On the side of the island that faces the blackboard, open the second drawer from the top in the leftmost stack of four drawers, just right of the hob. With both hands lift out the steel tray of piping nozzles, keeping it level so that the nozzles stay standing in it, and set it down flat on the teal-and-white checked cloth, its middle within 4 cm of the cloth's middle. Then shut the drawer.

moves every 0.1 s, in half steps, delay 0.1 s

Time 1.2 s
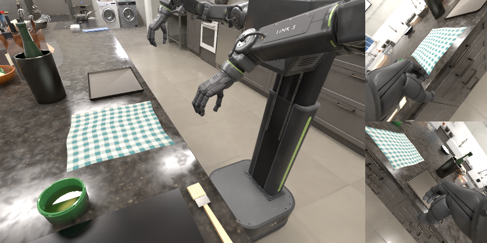C536 R473562497507599509421511440033t513516605i518561606m503562605r490561602l477563592e533540563 L520587382499600500599501513033t513484604i518438605m503437605r490438602l477436592e584514327

R532522520493454493500t500506499i500497499m500499499e533520514 L525638543499522510500t500499500i500501500m500501500e464624494
R526522503490452497500t500502500i500499500m500499500e521504508 L514640550496516514500t500495499i500503499e457638507
R519522490490452499500t500503500i500497500m500498500l500499500 L504638555496510520500t500501500i500499500m500501500e451646521
R518522484490452499500t500506499i500496500m500497500 L491632561495500528500i500499500e439646539
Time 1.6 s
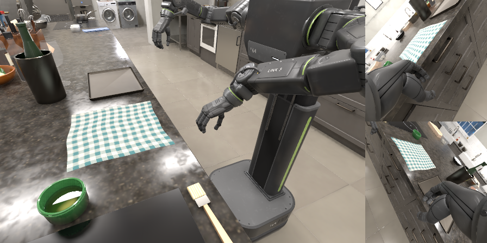C536 R478566498508600506439510421027t513519604i518559605m503560605r490559602l477561592e538543564 L522609389493600498600507503028t513480604i518440605m503438605r490438602l477437592e577535327

R516520480492452501500t499500500i500499500m500500501 L478622570494490536500e435654559
R515520478492454503500t500499500i500501500m500499500 L470604571494482540500e450660571
R511516477493458505500 L466580569494478540500e476660574
R509516475493460505500m500500499 L465560564496476538500e536684576
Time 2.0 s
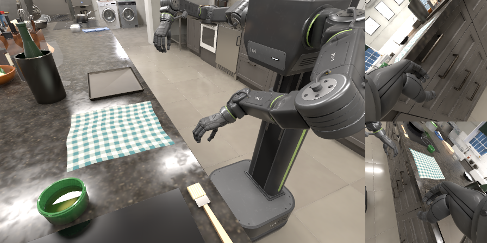C536 R480569495505600503463505407026t513520604i518558605m503558605r490559602l477561592e537542564 L516627401473596493596527510031t513482604i518439605m503439605r490438602l477437592e569559337

R509516473493458507500 L461552560496472538500e584704592
R510516469493456507500 L458554552494468540500e600700614
R508516467493454509500 L454558547492464539500e583670634
R506516466495454511500 L451564545492464539500e558632643
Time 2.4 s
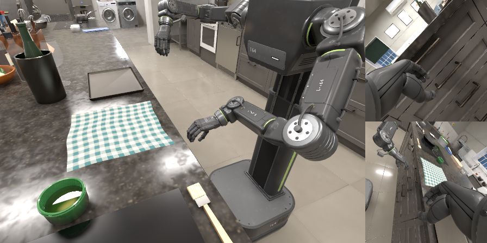C536 R480572490501600501483501401026t513520604i518559605m503559605r490559602l477561592e534539563 L510634409458590486587544521031t513482604i518439605m503439605r490438602l477437592e580589353

R504518466494452513500 L440570533494470534500e537598637
R504518464494452513500 L430578516495478528500e524570625
R504516464496454514500 L426580494496486518500e510546604
R502514464496454516500 L428578478e493524580
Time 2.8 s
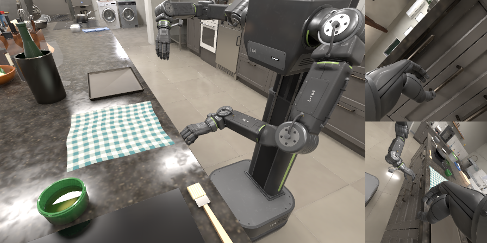C536 R480575484493600497513498401026t513520604i518559605m503559605r490559602l477561592e530533561 L497647413447581477575558531031t513482604i518439605m503439605r490438602l477437592e585602373

R500514466498454518500 L441568473
R500516468498454516500 L453558475
R501512476498464514500 L464546480
R502508482499474510500 L474534483
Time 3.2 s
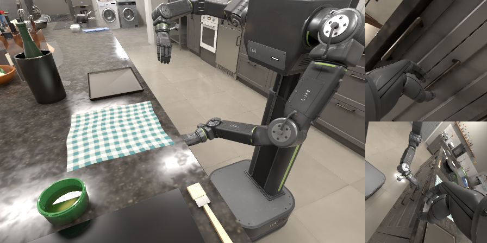C536 R479577480487599495534499406026t513520604i518559605m503559605r490559602l477561592e524526558 L490656410446581476574559532031t513482604i518439605m503439605r490438602l477437592e582603381

L483520490
R503500494500492504500
hold
Lt500498500i500502500m500502500r500503500l500502500
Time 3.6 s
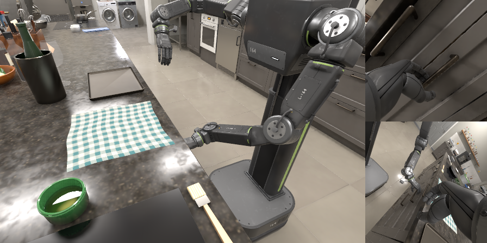C536 R479578479484598493540500408026t513520604i518559605m503559605r490559602l477561592e523525557 L488659409446581476574559532031t513482604i518439605m503439605r490438602l477437592e580603382

Lt500495500i500505500m500505500r500505500l500504500
Lr500505500l500505500
Lt500496500i500505500m500505500r500505500l500505500
Lt500496500i500505500m500505500r500505500l500505500
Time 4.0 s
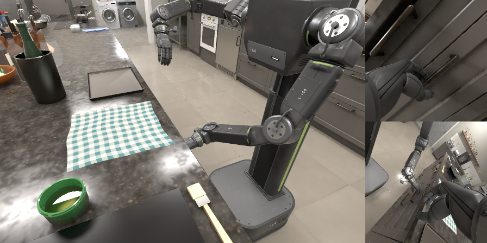C536 R479578479484598493540500408026t513520604i518559605m503559605r490559602l477561592e523525557 L488659409446581476574559532022t513478604i518443605m503444605r490444602l477441592e580603382

Lt500496500m500505500r500505500l500505500
Li500505500m500505500r500501500l500505500
Lt500496500i500505500m500501500l500506500
Lt500496500i500501500m500499500l500506500
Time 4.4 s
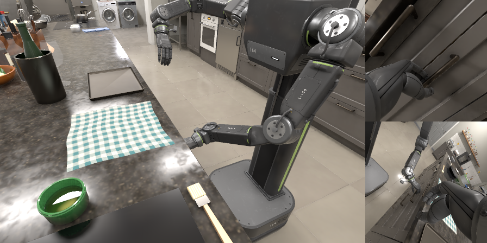C536 R479578479484598493540500408026t513520604i518559605m503559605r490559602l477561592e523525557 L487659409446581476574559532013t513473604i518448606m503448606r489445603l476448592e580603382

Lt500496500i500499500l500501500
Lt500496500
Lt500496500l501499499
Lt500496500
Lt500496500
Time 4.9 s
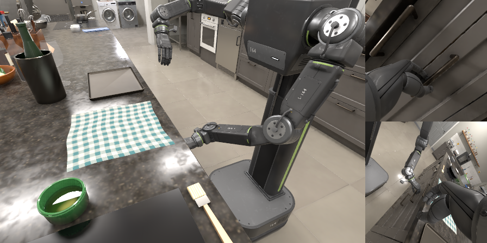C536 R479578479484598493540500408026t513520604i518559605m503559605r490559602l477561592e523525557 L488659409446581476574559532010t513469604i518446606m503446606r489445603l477447592e580603382

Lt500496500
Lt500499499i500502499m500501499l500499500
Lt500496498i500505499m500502499r500502499
Lt500495497i500506498m500503499
Lt500495498
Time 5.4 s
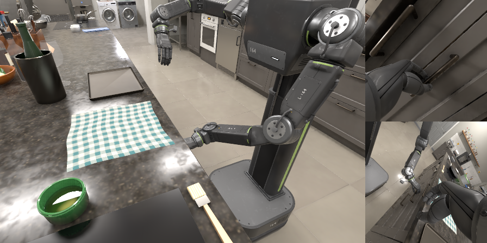C536 R479578479484598493540500408026t513520604i518559605m503559605r490559602l477561592e523525557 L487659409446581476574559532004t513465603i518448605m503447605r489446602l477446592e580603382

hold
Lr500501500
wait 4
R506496499
hold
hold
hold
L510498503t501492497i499506498m500503499r500502499
R504498500 L515498506502500500500t503479490i499513496m500506498r501504499l500501500
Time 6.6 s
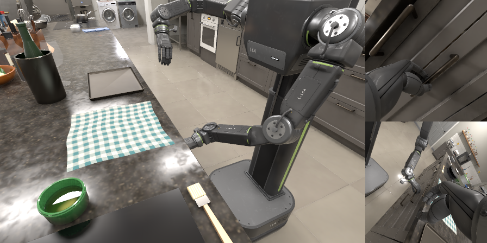C536 R479578479484598493540500408026t513520604i518559605m503559605r490559602l477561592e523525557 L487659409446581476574559532004t513465603i518448605m503448605r489446602l477446592e580603382

L527498511502500498500t505467479i499521491m501511495r501506498l500502500
L540496517502500496500t506465475i499524489m501512494r501507498
L559494527502500496500i500525488m501512494l500504499
L575492533502500496500t505469477r500508497
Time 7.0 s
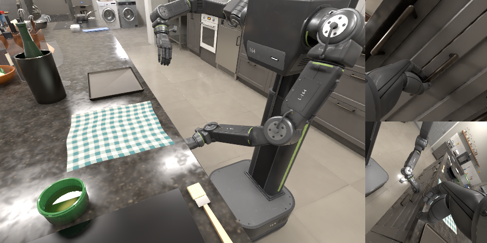C536 R479578479484599493540500408026t513520604i518559605m503559605r490559602l477561592e523525557 L492660410448582477576557532000t514460602i516450605m504450604r490447602l477445592e583604382

L590492540505500494500t505469477
L600490545505500493500i500520490m499506497r500505498
L607490550505498493500e579520509
L613490553505498493500e598522525
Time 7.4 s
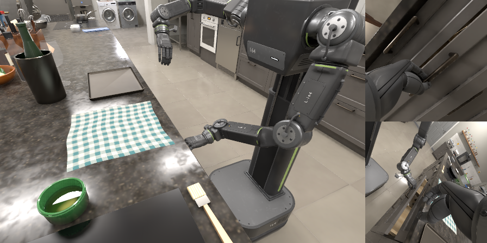C536 R479578479484599493540500408026t513520604i518559605m503559605r490559602l477561592e523525557 L504660416451584479578554533000t514460602i517452604m504453603r489449601l477445591e593606381

L615490553505498493500e616520541
L617490553505498493500e623514552
R506498501 L617488553505498491500e617506549
L617488553505498491500e613498549
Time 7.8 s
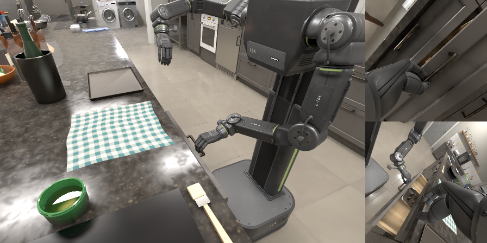C536 R479578479484599493540500408026t513520604i518559605m503559605r490559602l477561592e523525557 L522660423456587480580548535000t514459602i518452604m503453603r489449601l477445591e611609387

L615490553505500491500e604492544
L615490553505500493500e603484548
L615490553505500493500m501505498l501505499e594480541
L611490553505498493500e575482527
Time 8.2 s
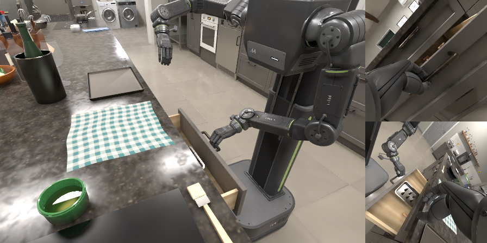C536 R479578479484599493540500408026t513520604i518559605m503559605r490559602l477561592e523525557 L540660431461590483583543535000t514459602i518452604m503453603r490449601l477445591e627607394

L603490548505498493500e557484514
L594490543505498493500
L578490537
L563490531504500496500t504470478m500504498
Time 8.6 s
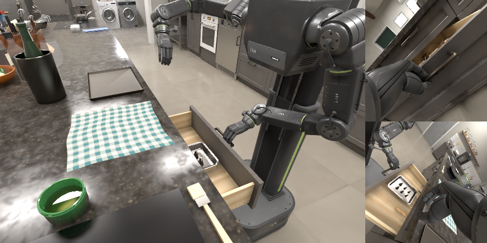C536 R480578479484599493540500408026t513520604i518559605m503559605r490559602l477561592e523525557 L557660439466593485585538537000t514459602i518453604m504454603r490450601l477445591e635605395

L546490523502500498500
L532490516502500498500
hold
hold
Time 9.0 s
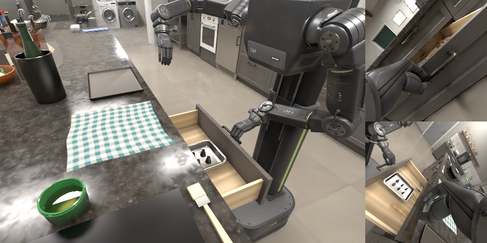C536 R480578479484598493540500408026t513520604i518559605m503559605r490559602l477561592e523525557 L562660441467593485586536537000t514459602i518453604m504454603r490450601l477445591e638604396

hold
L504490502
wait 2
Le494502497
Le483506488
Lt504473482i498517492m500503499r500503499l502504499e470510479
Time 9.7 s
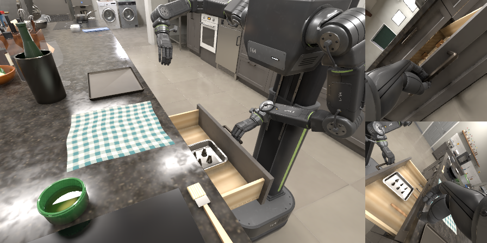C536 R480578479484598493540500408026t513520604i518559605m503559605r490559602l477561592e523525557 L563660441467593485586536537000t513459602i518453604m504454603r490450601l477445591e638604396

L504490502t501487493i499508497m500501499r500502500l501502500
L506490503t500501500i499500500m500499500r500499500l499500500
L507490505i499499500l499499500e507498505
L507490505t500501500i500498500m500498500r500498500l500498500e517496512
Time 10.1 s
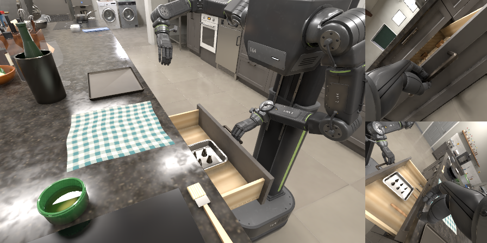C536 R479578479484599493540500408026t513520604i518559605m503559605r490559602l477561592e523525557 L563659442467593486586536537000t513463603i518451605m504452604r489448602l477445591e635605394

L508492503t500500499m500498499r500498500l500497500e521494514
L508494501t500501499i500497499m500497499r500497499l500495500e521492514
R502498498 L510488501t500511501i500492500m500493500r500493500l500494500e515494508
L514478504t500510501i499496500m500497500r500496500l500501500e510496499
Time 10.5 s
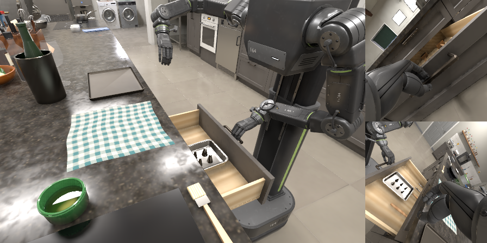C536 R480578479484598493540500408026t513520604i518559605m503559605r490559602l477561592e523525557 L564659442467593486586536537006t513466603i519447605m504447604r489445601l477441591e638604395

L514464500498504500500t500515501i499491500m500492500r500493500l500497500e510496487
L511452491496508498500t500509501i499494500m500493500r500496500e520490480
Re500492498 L507456489496510498500i500496500r500499500l500498500e522488480
Re500482498 L503470490i500501501m500500501r500502501l500501500e517492488
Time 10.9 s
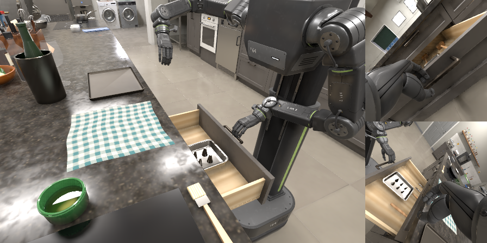C536 R480578479484598493540500408026t513520604i518559605m503559605r490559602l477561592e523525557 L565653442467593486587536535029t513480604i517438605m503438605r489438602l477438591e640603393

Re500474496 L503486494i500504500m500503500
Re499470494 Li500503500m500504500
R508500499e502476498 L494490483498508500500i500502500e512494487
R518504500e509492505 L482480462492522497500e522486468
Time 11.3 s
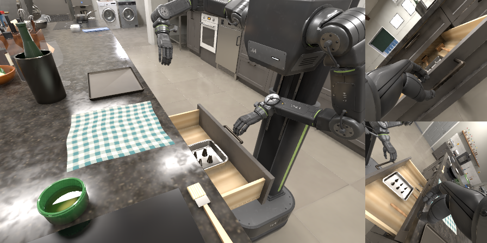C536 R480578479484598493540500408026t513520604i518559605m503559605r490559602l477561592e523520556 L566650441467593486588536532027t513481604i518441605m503440605r489440602l477439591e642602392

R538512500500500502500 L470470444489536495500e522484446
R563520499498498504500 L463466437487544492500e506486426
R587532496497498506500 L458472441485546492500
R606544490497496508500e568668536 L457478449485548492500
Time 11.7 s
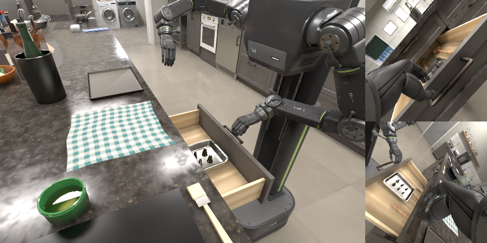C536 R488581479482598492540500409026t513520604i518559605m503559605r490559602l477561592e528529560 L560646432468594486594533510027t513481604i518441605m503441605r489440602l477439591e643600382

R607560480497498508500 L455486457485548494500
R597576465497498508500 L454490461487548492500
R574584454497498506500 L456494463487544492500
R548584449498498504500e481510490 L461496467489540493500
